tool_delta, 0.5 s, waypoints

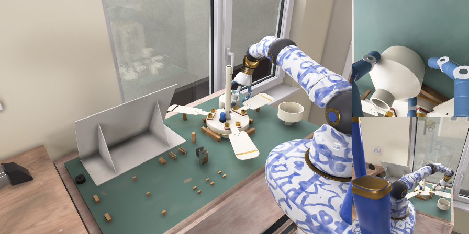R 262 658 1222, -31 95 -3, 56 16 -82, 97, tips 0 -65 147, 37 21 146, -52 35 147. Base. Camera 733, -4 52 85, 100 8 0

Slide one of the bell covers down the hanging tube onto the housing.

R456500408500499502485t500512501i500500500m510483500 B500500500
